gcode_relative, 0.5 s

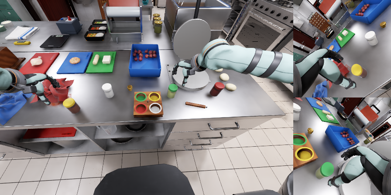R 516 -203 998, -2 9 -100, 96 29 1, 70, tips 13 -2 104, 18 80 106, 3 81 105. L 439 319 1033, 0 0 -100, -100 0 0, 70, tips 13 2 105, 18 -80 105, 3 -81 105. Base. Head -6 46. Camera 134 -7 1367, 60 -7 -79, -10 -100 1

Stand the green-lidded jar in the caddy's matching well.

T1 G91 G1 X2.7 Y14.0 Z3.4 A-4.5 B-0.6 C2.8 S70.5
T2 G91 G1 X-0.2 Y0.4 Z0.0 A0.0 B0.0 C0.0 S69.7
